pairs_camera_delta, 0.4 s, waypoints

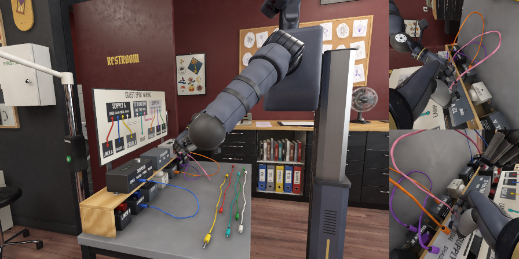R -91 136 1154, -48 73 49, -27 41 -87, 1, tips 17 35 107, 19 57 108, 6 45 62, -10 43 56, -22 42 51. L -57 121 996, -68 66 30, -26 16 -95, 1, tips 17 -35 107, 19 -57 108, 7 -45 65, -10 -42 57, -21 -41 52. Base. Camera 435, -3 -99 -16

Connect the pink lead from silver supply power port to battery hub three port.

R: position x=-6 y=+0 z=+4 rotation rx=+6.6 ry=-0.8 rz=-0.2 grip=-1 thumb thumb_x=+3 thumb_y=+24 thumb_z=-17 index index_x=+4 index_y=-23 index_z=-18 middle middle_x=+0 middle_y=-1 middle_z=+1 ring ring_x=+0 ring_y=+0 ring_z=-1 little little_x=+1 little_y=-1 little_z=+1 | L: position x=-2 y=+1 z=+0 rotation rx=-0.3 ry=-0.7 rz=-0.4 grip=-1 thumb thumb_x=+1 thumb_y=-4 thumb_z=-2 index index_x=+1 index_y=+4 index_z=-3 middle middle_x=+0 middle_y=+0 middle_z=+0 ring ring_x=+0 ring_y=+0 ring_z=+0 little little_x=+0 little_y=+1 little_z=+1 | base forward=+0 left=+0 turn_left=+0.0
